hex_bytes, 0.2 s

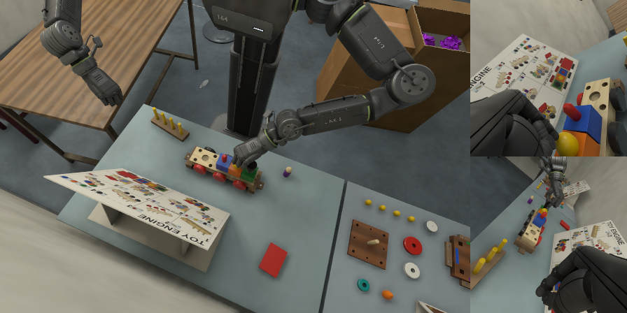R -325 594 485, 0 100 0, 80 0 -61, 0, tips 9 39 101, 18 39 105, 6 37 57, -8 34 51, -18 33 46. L 52 673 332, -19 98 -7, 90 20 38, 0, tips 18 -37 68, 14 -41 105, 5 -37 62, -8 -34 56, -18 -32 50. Base. Camera 801, 5 89 46, 100 -6 0

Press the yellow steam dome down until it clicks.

8087FD7FC800800800FFF8008008008008008008008008008008008008008008007F78097CA800800800FFF800800800800800800800800800800800800800800800800800800
